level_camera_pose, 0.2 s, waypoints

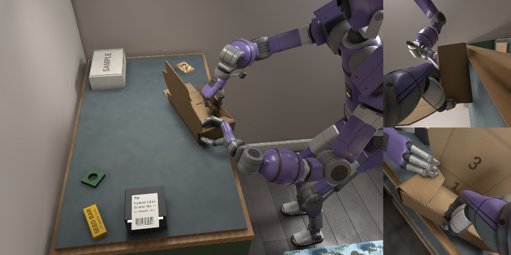R 99 873 1034, 19 98 5, -89 20 -42, 0, tips 14 35 123, 20 46 123, 3 47 122, -11 47 120. L 50 854 874, -88 30 36, -23 38 -89, 36, tips 19 -23 124, 17 -81 124, 4 -67 124, -12 -68 121. Base. Camera 1796, 0 69 72, 100 0 0
R525718509519598505411520458000t500500500i500500500m500500500r500500500 L513714468412530536477538411036t500500500i500500500m500500500r500500500 B500500500

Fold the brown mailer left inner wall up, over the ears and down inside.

R525722509520598505411521459000t506540479i499481488m501494497r500497499 L511715468413531538470529409058t497514500i501489501m500484500r500483500
